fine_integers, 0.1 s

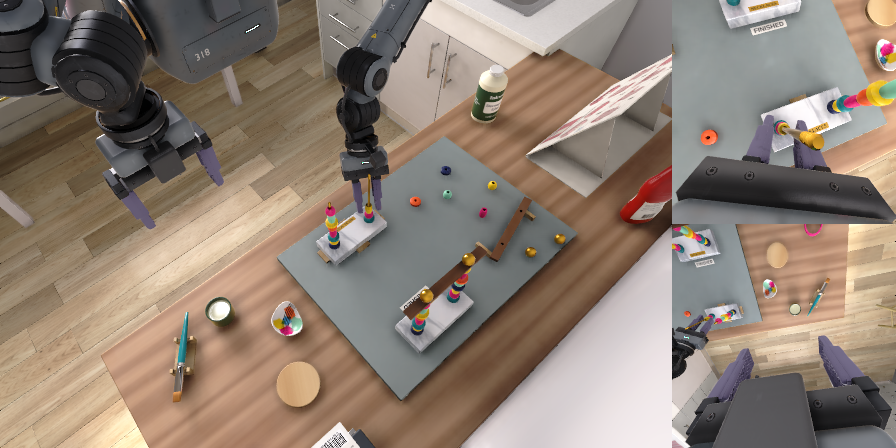R 530 -313 432, 0 0 -100, 0 -100 0, 94. L 533 23 91, 43 -25 -87, -50 -86 0, 30. Base. Camera 949 -357 894, -45 31 -84, 64 77 -6
53036,-31335,43190,31410,6,11,9400,53278,2255,9062,28111,-7616,7511,3012,0,0,0

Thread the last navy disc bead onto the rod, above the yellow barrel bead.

53036,-31328,43188,31411,6,11,9400,51553,3487,10162,28111,-7616,7512,4012,-2,15,0
